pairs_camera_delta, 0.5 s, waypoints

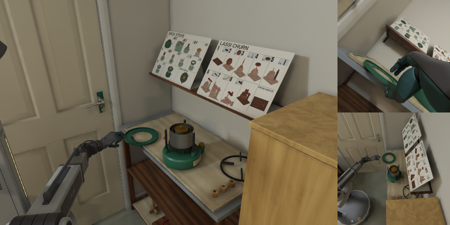R -295 171 1491, 55 35 76, 46 -89 7, 40, tips 15 20 122, 24 75 123, 7 75 123, -8 31 78, -19 33 70. Base. Camera 845, -3 -90 -43

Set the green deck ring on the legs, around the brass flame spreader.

position x=-8 y=+6 z=+16 rotation rx=+19.0 ry=+17.2 rz=-18.2 grip=-1 thumb thumb_x=+0 thumb_y=+1 thumb_z=+0 index index_x=+0 index_y=-1 index_z=+0 middle middle_x=+0 middle_y=-1 middle_z=+0 ring ring_x=+0 ring_y=+0 ring_z=-1 little little_x=+0 little_y=+0 little_z=+1 | base forward=+0 left=+0 turn_left=+0.0
